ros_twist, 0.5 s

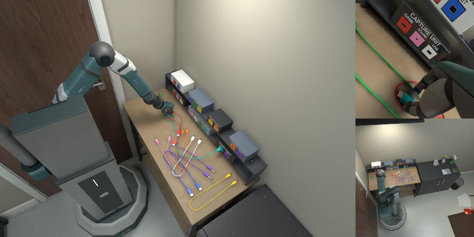R 37 -536 18, -5 0 -100, -1 -100 0, 3, tips 15 35 125, 15 60 125, 7 44 64. Base. Camera -712 -136 977, 55 -35 -76, -51 -86 3

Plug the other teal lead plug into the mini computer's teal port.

twist: {linear: {x: -0.001, y: 0.019, z: 0.059}, angular: {x: 0.00, y: 0.00, z: 0.00}}
gripper: {position: 0.000}
thumb: {thumb_x: 0.000, thumb_y: 0.000, thumb_z: 0.000}
index: {index_x: 0.000, index_y: 0.000, index_z: 0.000}
middle: {middle_x: 0.000, middle_y: 0.002, middle_z: -0.001}
cmd_vel: {linear: {x: 0.000, y: 0.000}, angular: {z: 0.000}}
